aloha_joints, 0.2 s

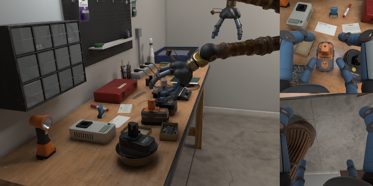R joints -15 104 81 119 76 91 -146, 456 -580 350, 5 0 -100, -75 -66 -4, 195, tips 0 -110 179, 109 0 179, 0 109 179, -109 0 179. L joints -84 73 101 120 -39 -43 94, 743 86 172, 79 16 -60, 55 -61 56, 87, tips 0 53 179, 53 0 179, 0 -54 179, -54 0 179. Torso joints 422. Camera 449 1108 520, 34 -88 -32, -94 -34 -5
[-1.460, 1.279, 1.761, 2.090, -0.673, -0.758, 1.646, 0.44, 0.000, 0.053, 0.179, 0.053, 0.000, 0.179, 0.000, -0.054, 0.179, -0.054, 0.000, 0.179, -0.265, 1.823, 1.409, 2.081, 1.325, 1.595, -2.556, 1.00, 0.000, -0.110, 0.179, 0.109, 0.000, 0.179, 0.000, 0.109, 0.179, -0.109, 0.000, 0.179, 0.422]

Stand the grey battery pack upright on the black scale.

[-1.448, 1.250, 1.768, 2.077, -0.637, -0.770, 1.630, 0.40, 0.000, 0.048, 0.179, 0.048, 0.000, 0.179, 0.000, -0.048, 0.179, -0.049, 0.000, 0.179, -0.265, 1.823, 1.409, 2.080, 1.325, 1.595, -2.556, 1.00, 0.000, -0.110, 0.179, 0.109, 0.000, 0.179, 0.000, 0.109, 0.179, -0.109, 0.000, 0.179, 0.421]
